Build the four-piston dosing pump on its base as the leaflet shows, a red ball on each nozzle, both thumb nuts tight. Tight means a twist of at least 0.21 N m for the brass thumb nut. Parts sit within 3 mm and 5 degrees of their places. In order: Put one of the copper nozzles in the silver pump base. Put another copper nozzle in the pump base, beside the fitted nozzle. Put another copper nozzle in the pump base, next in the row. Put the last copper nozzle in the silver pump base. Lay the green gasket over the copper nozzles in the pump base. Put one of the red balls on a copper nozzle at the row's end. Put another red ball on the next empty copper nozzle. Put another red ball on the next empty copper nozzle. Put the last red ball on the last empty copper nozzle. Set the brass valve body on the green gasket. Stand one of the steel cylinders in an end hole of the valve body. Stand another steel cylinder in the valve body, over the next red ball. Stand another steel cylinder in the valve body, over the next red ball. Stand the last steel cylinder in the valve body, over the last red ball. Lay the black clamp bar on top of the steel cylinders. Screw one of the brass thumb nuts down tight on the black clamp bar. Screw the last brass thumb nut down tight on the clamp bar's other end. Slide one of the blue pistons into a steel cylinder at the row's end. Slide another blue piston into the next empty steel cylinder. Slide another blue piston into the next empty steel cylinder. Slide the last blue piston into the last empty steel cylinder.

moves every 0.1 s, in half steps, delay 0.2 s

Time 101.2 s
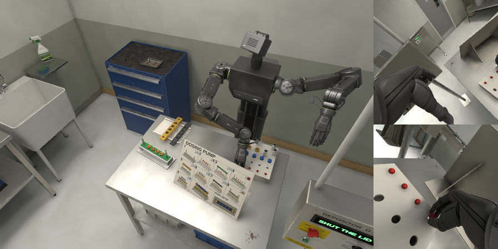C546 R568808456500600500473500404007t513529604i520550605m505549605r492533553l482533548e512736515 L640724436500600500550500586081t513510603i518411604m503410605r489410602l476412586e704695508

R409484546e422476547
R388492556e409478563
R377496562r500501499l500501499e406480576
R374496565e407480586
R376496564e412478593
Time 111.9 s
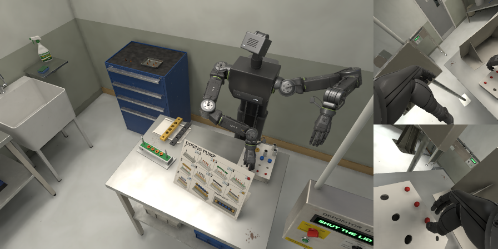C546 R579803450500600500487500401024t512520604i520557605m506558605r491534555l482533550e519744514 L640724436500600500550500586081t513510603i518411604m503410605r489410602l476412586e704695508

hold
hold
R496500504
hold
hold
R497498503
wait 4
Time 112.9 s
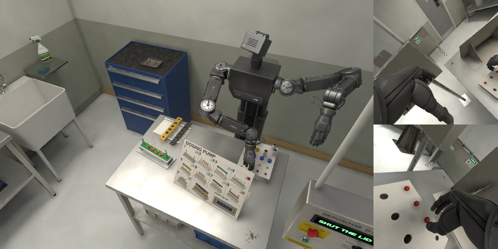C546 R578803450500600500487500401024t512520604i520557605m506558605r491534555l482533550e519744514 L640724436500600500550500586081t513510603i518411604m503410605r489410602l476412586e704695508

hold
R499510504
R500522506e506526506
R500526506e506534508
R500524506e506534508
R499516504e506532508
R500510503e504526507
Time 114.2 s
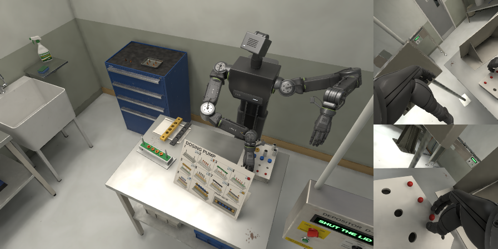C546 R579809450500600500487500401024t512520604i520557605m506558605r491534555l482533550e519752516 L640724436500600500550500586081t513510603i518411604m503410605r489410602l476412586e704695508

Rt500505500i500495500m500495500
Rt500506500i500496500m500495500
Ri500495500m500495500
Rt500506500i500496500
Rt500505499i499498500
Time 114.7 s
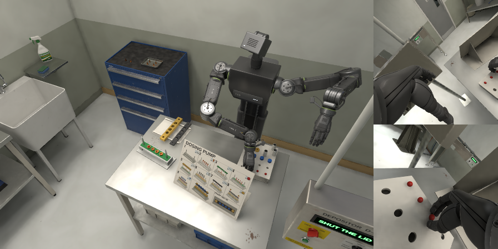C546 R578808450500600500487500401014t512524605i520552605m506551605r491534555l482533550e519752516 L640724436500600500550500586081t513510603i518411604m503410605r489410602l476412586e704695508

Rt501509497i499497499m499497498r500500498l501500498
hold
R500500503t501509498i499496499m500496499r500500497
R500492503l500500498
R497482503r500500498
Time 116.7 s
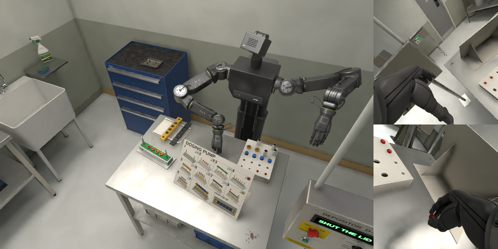C546 R533801480500600500487500401007t512528604i520548605m505547605r492535549l482534545e478740551 L640724436500600500550500586081t513510603i518411604m503410605r489410602l476412586e704695508

R362496548
R359496540500502500500
R359496532
R358494524
R356494517e497472550
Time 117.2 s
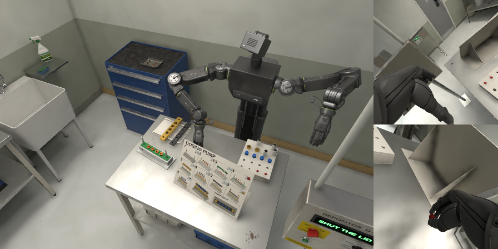C546 R505801491500600500487500401007t512528604i520548605m505547605r492535549l482534545e470735576 L640724436500600500550500586081t513510603i518411604m503410605r489410602l476412586e704695508

R356496512
R356494503
R354494499
R356494498
R354494496
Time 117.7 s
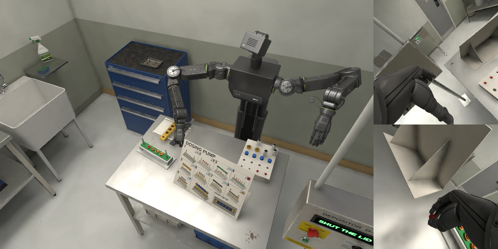C546 R478801494501600501487501401007t512528604i520548605m505547605r492535549l482534545e469730587 L640724436500600500550500586081t513510603i518411604m503410605r489410602l476412586e704695508

R356494498
R361496498
R374500499
R400510501
R425520503
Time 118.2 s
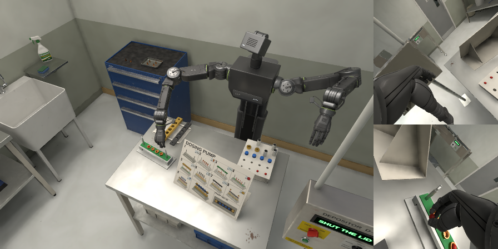C546 R445800493501600501486501401007t512528604i520548605m505547605r492535549l482534545e469731582 L640724436500600500550500586081t513510603i518411604m503410605r489410602l476412586e704695508

R452526504499500501500
R473524505
R487516505
hold
R500502503
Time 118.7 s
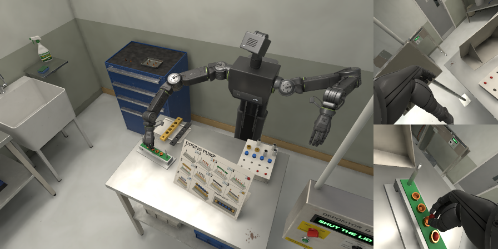C546 R429804493501600500486500401007t512528604i520548605m505547605r492535549l482534545e470737575 L640724436500600500550500586081t513510603i518411604m503410605r489410602l476412586e704695508

hold
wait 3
R504498501
hold
hold
hold
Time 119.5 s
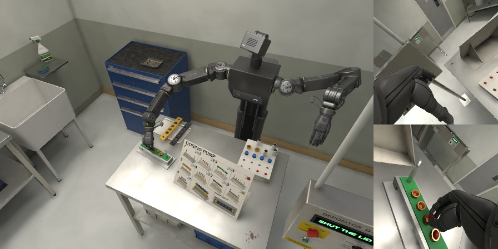C546 R428805494500600500486500401007t512528604i520548605m505547605r492535549l482534545e470738574 L640724436500600500550500586081t513510603i518411604m503410605r489410602l476412586e704695508

R501498501
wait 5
R502500504
R500502506
R500508506
R500512506t500505499i499497499
R500510503t500502500i500499500m500499500
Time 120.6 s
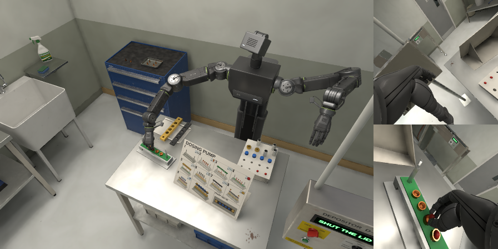C546 R429805494500600500486500401007t512528604i520548605m505547605r492535549l482534545e470738574 L640724436500600500550500586081t513510603i518411604m503410605r489410602l476412586e704695508

R501506501t500499500i500501500m500501500
Rt500499500i500502500m500502500
Rt500498500i500502500m500502500
Rt500498500i500503500m500503500
Rt500495500i500506500m500507500r500500501l500500501
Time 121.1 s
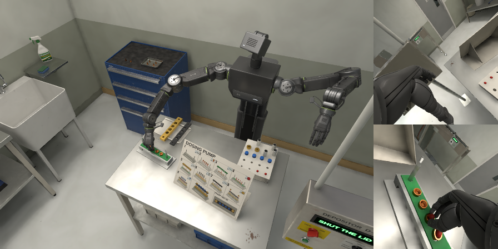C546 R428807494500600500486500401009t512527605i520549605m505548605r492535549l482534545e471739574 L640724436500600500550500586081t513510603i518411604m503410605r489410602l476412586e704695508

Ri500506500m500508500r500499503l500499503
Ri500505500r500499504
Rr500499504l500499503
Rt501499499r500499503l500500502
Rr500500502
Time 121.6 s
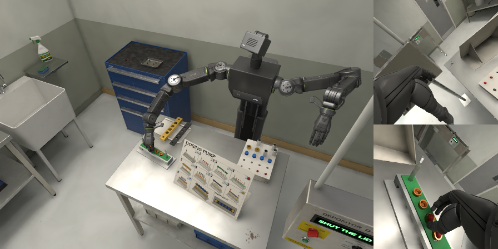C546 R429807494500600500486500401022t512522605i520556605m505557605r492534552l482533547e471739574 L640724436500600500550500586081t513510603i518411604m503410605r489410602l476412586e704695508

Rt501499500r500500502l500500501
Rl500500501
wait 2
R501490501e500488500
R503480503
R511466503
R526460502500498500500
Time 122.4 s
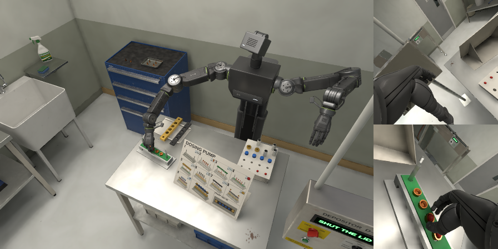C546 R429807494500600500486500401024t513520605i520557605m505557605r492534556l482533550e471739574 L640724436500600500550500586081t513510603i518411604m503410605r489410602l476412586e704695508

R557468502
R591480501500496500500
R620490501500494500500
R637494501499494499500
R646496501500494497500e498476528
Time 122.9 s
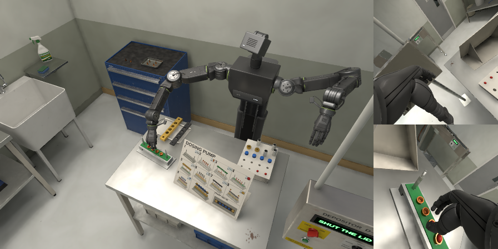C546 R434801494500600500487500401024t513520605i520557605m505557605r492534556l482533550e469733580 L640724436500600500550500586081t513510603i518411604m503410605r489410602l476412586e704695508

R649496501500492497500
R650498502
R650498502501492499500
R649498501
R647498497500492500500
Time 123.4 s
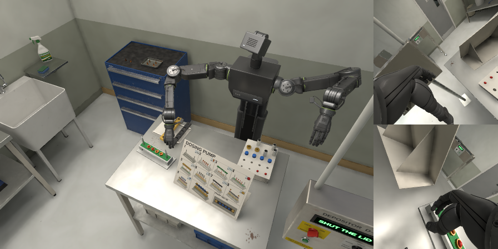C546 R465800494500600500492500400024t513520605i520557605m505557605r492534556l482533550e469729586 L640724436500600500550500586081t513510603i518411604m503410605r489410602l476412586e704695508

R645498490
R645498484499492499500
R644496477e505514428
R644496471499494499500
R641496466499494499500
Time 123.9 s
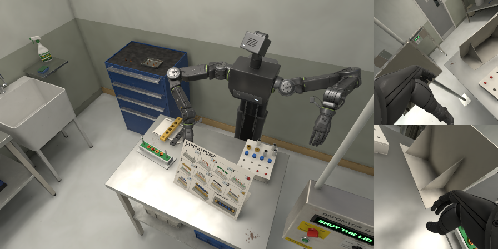C546 R495800492499600500496500400024t513520605i520557605m505557605r492534556l482533550e469731581 L640724436500600500550500586081t513510603i518411604m503410605r489410602l476412586e704695508

R639498459500492500500
R635498452500492500500e538522379
R633496445500492500500
R630496439499494499500
R627496433499494499500
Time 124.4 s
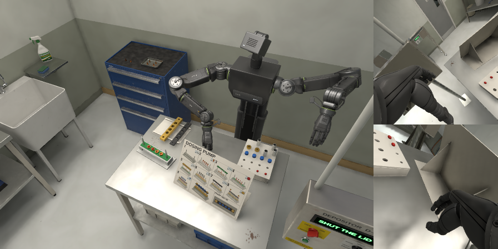C546 R524799484500600500501500400024t513520605i520557605m505557605r492534556l482533550e473736561 L640724436500600500550500586081t513510603i518411604m503410605r489410602l476412586e704695508

R626496429499494499500e579514382
R624496425499494499500
R621496422499494499500
R621496422497494500500
R621496422497492500500e608508413
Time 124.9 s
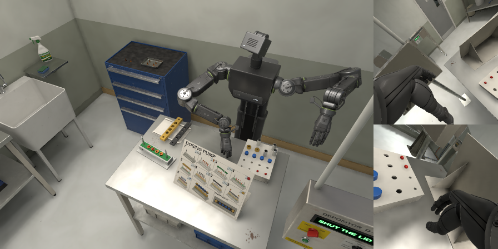C546 R550799470500600501505501400024t513521605i520557605m505557605r492534556l482533550e488740536 L640724436500600500550500586081t513510603i518411604m503410605r489410602l476412586e704695508

R620496424e614504421
R614496427497494500500e616510434
R606500433499494499500e612532452
R588510446499494499500e597546471
R567520462e579552487
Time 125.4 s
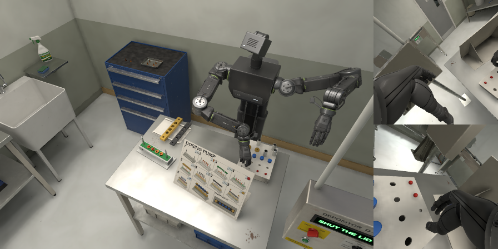C546 R575799453500600501510501400024t513521605i520557605m505557605r492534556l482533550e510742518 L640724436500600500550500586081t513510603i518411604m503410605r489410602l476412586e704695508

R541524478e555542494
R524524490497498500500
R510516496
hold
hold
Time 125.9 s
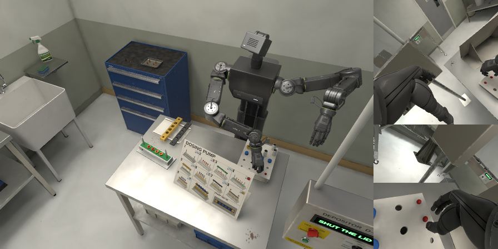C546 R589802445500600501512501401024t513521605i520557605m505557605r492534556l482533550e525750514 L640724436500600500550500586081t513510603i518411604m503410605r489410602l476412586e704695508

hold
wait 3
R496498504
hold
hold
hold
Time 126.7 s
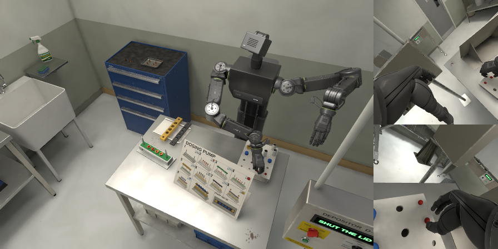C546 R590803445500600500513500401024t513521605i520557605m505557605r492534556l482533550e526751514 L640724436500600500550500586081t513510603i518411604m503410605r489410602l476412586e704695508

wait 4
R499510504
R499522504e507524507
R499528504e510532510
R499524504e510532510
R499518504
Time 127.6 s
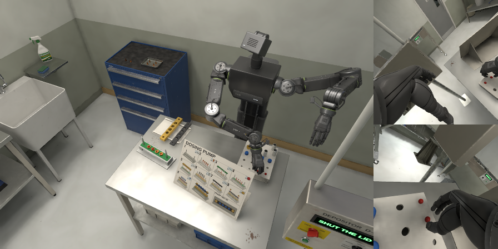C546 R589805445500600500513500401024t513521605i520557605m505557605r492534556l482533550e526752514 L640724436500600500550500586081t513510603i518411604m503410605r489410602l476412586e704695508

R499510504
hold
hold
Rt500503500i500498500m500498500
Rt500506500i500496500m500496500
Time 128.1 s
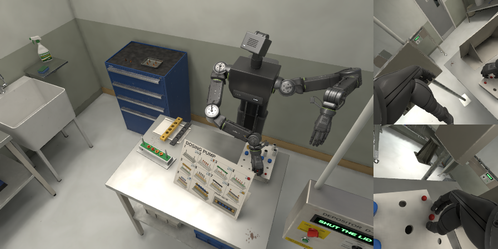C546 R589809445500600500513500401024t513521605i520557605m505557605r492534556l482533550e527756516 L640724436500600500550500586081t513510603i518411604m503410605r489410602l476412586e704695508

Rm500496500
Ri500496500m500495500
Rt500506499i500496500m500495500
Rt500507499i500496500m500495500
Ri500496500m500496500
Rt500503499i500499500m500499500
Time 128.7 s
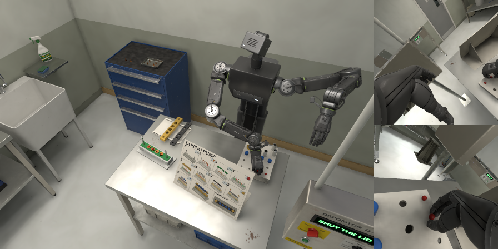C546 R589808445500600500513500401013t512525605i520551605m505551605r492534556l482533550e527756516 L640724436500600500550500586081t513510603i518411604m503410605r489410602l476412586e704695508

Rt501507498i499498499m500498499r500500498l501500499
Rl501500498
Rt501507498i499497499m500497499r500500497
R500492503l500500498
R497482503m500498499r500500498l500500498
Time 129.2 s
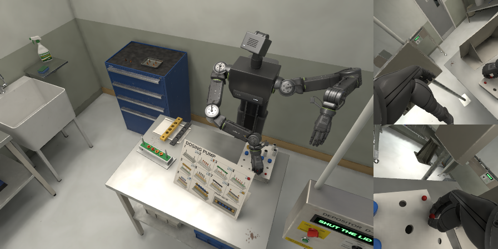C546 R589809445500600500513500401008t512528604i520550605m505548605r492534554l482533548e527756516 L640724436500600500550500586081t513510603i518411604m503410605r489410602l476412586e704695508

R490468507
R478460517r500500498l500501498
R451464536
R425472555500502500500
R403478570r500501498l500501499e395492546
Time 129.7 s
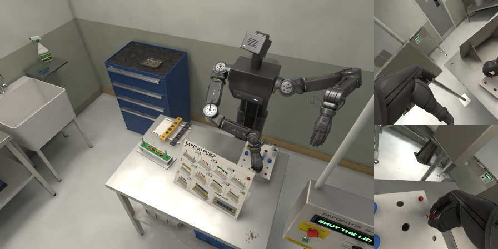C546 R588805446500600500513500401008t513529604i520550605m505548605r492534552l482533546e524755516 L640724436500600500550500586081t513510603i518411604m503410605r489410602l476412586e704695508

R389480579e384488561
R382482583503504500500e386486571
R380484585503504500500e389486582
R380484585e395484590
R379482583503502500500e400480598
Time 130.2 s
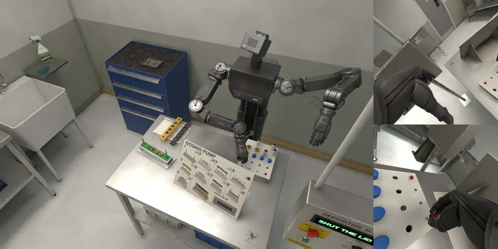C546 R566799460500600499511499401007t513529604i520550605m505548605r492535549l482535544e503753526 L640724436500600500550500586081t513510603i518411604m503410605r489410602l476412586e704695508

R377482579503502500500e408474605
R374482574501504501500e416470611
R370482567e425466616
R367482561500504500500e435460617
R364480553
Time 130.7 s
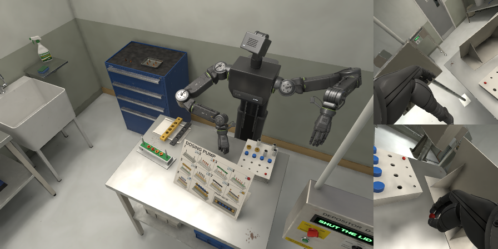C546 R541796476500600500509499400007t513529604i520550605m505548605r492535549l482535544e483749546 L640724436500600500550500586081t513510603i518411604m503410605r489410602l476412586e704695508

R362480546501504499500
R361480536t500505499r499501500
R359482529500504500500
R359482520500504500500
R357480513
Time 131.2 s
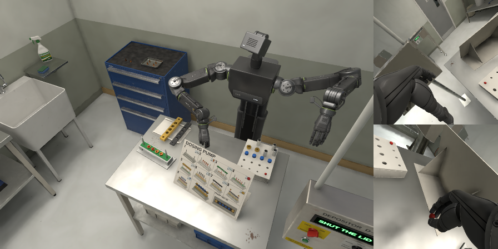C546 R513792485500600500507500400008t512529604i520550605m505548605r492535549l482535544e472741570 L640724436500600500550500586081t513510603i518411604m503410605r489410602l476412586e704695508

R356480506500504500500
R356480500
R356482498499504501500e497482514
R356482495499504501500e499486501
R354482496e498490487
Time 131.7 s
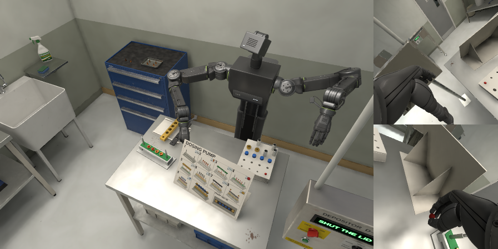C546 R484789487501600500504500400008t512529604i520550605m505548605r491535549l482535544e469736583 L640724436500600500550500586081t513510603i518411604m503410605r489410602l476412586e704695508

R354486496499504501500
R360502499
R373522503500504503500
R391552510500504503500
R413572513
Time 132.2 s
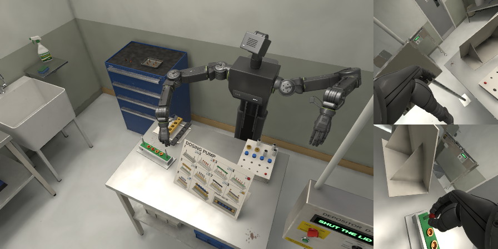C546 R454787486501600500502500400008t512529604i520550605m505548605r491535549l482535544e469734581 L640724436500600500550500586081t513510603i518411604m503410605r489410602l476412586e704695508

R434580517
R452574515500502503500
R469556512
R482538507
R492520506
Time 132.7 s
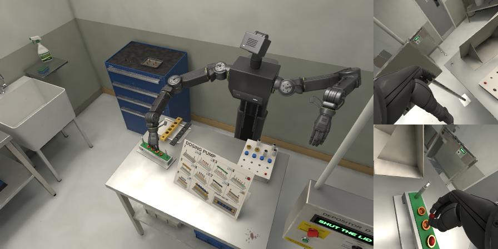C546 R437801488500600500500500400008t512529604i520550605m505548605r491535549l482535544e471741574 L640724436500600500550500586081t513510603i518411604m503410605r489410602l476412586e704695508

hold
hold
R501500501
hold
hold
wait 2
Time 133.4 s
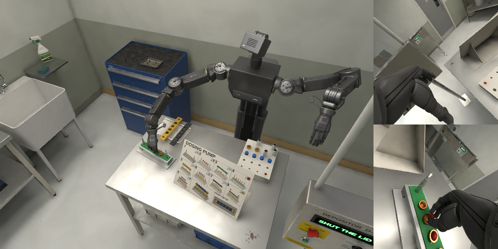C546 R435805488500600500500500400008t512529604i520550605m505548605r491535549l482535544e472744572 L640724436500600500550500586081t513510603i518411604m503410605r489410602l476412586e704695508

R504498501
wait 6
R502500504
R502502507
R502508507
R500512506t500504499m500499500
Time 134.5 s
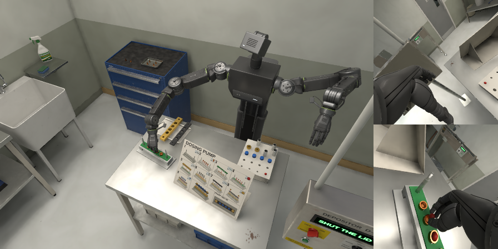C546 R436805488500600500500500400008t512529604i520550605m505548605r491535549l482535544e472743573 L640724436500600500550500586081t513510603i518411604m503410605r489410602l476412586e704695508

R500510503t500501500i500499500
Rt500499500i500501500m500501500
Rt500499500i500502500m500501500
Rt500498500i500502500m500502500
Rt500497500i500503500m500503500
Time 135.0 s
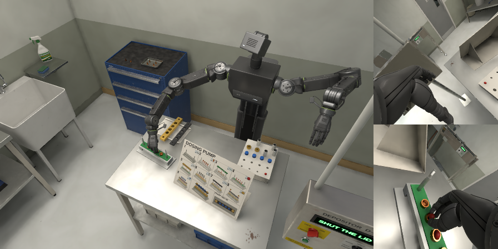C546 R436807489500600500500500400009t512527605i520550605m505549605r491535549l482535544e472744573 L640724436500600500550500586081t513510603i518411604m503410605r489410602l476412586e704695508

Rt500494500i500506500m500507500r500500501l500500501
Rm500507500r500498503l500500502
Rl500498504
Rr500499503
Rt501499500r501499502
